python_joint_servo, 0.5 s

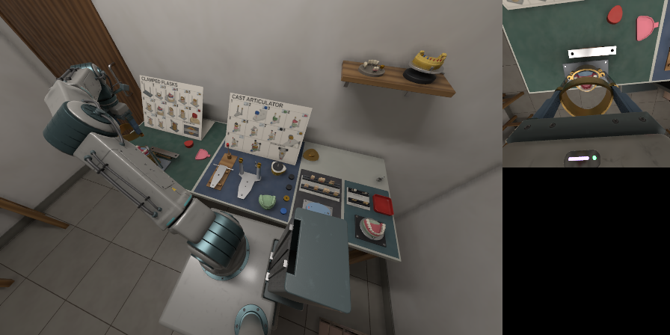R joints 11 53 -41 56 32 81 48, 629 -322 241, 0 0 -100, -100 5 0, 96. Torso joints 581. Base. Head -74 54. Camera -55 79 733, 17 -57 -80, -96 -28 0
arm.servo_j([0.198, 0.919, -0.723, 0.983, 0.560, 1.412, 0.835])
arm.gripper.move(0.096)
torso.move(0.581)
base.move(0.000, 0.000, 0.000)
head.move(-1.283, 0.934)

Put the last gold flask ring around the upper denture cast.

arm.servo_j([0.161, 0.954, -0.732, 1.086, 0.602, 1.300, 0.795])
arm.gripper.move(0.086)
